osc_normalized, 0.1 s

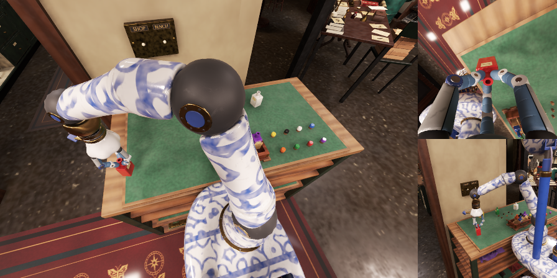R 335 358 164, 0 1 -100, 56 -83 -1, 12, tips 0 -13 146, 12 8 146, -12 7 146. Base. Head -15 55. Camera 10 132 662, 55 -15 -82, -26 -97 0

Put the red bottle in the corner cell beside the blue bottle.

[-0.007, -0.113, 0.049, 0.005, -0.002, 0.147, 1.00, 0.000, 0.000, 0.000, 0.000, 0.000, 0.000, 0.000, 0.000, 0.000, 0.000, 0.000, 0.000, 0.000, 0.000]
